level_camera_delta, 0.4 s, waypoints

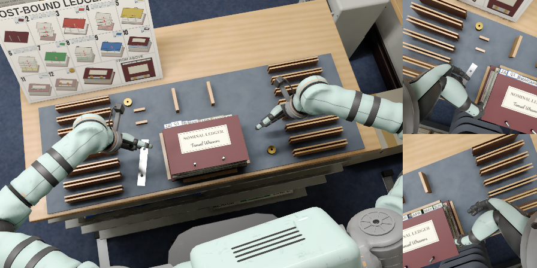R 177 1019 381, -73 58 -36, 40 79 47, 62, tips 12 3 105, 20 77 106, 6 80 105. L -146 1020 316, 83 55 -7, 52 -82 -24, 41, tips 13 -3 100, 13 -78 103, 5 -37 62. Base. Camera 1132, 1 95 33, 100 -1 0

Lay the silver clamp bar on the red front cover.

R512511487532451497477t500511500i500490500m500487500 L498504498518552500480t500487491i501514488m500500500
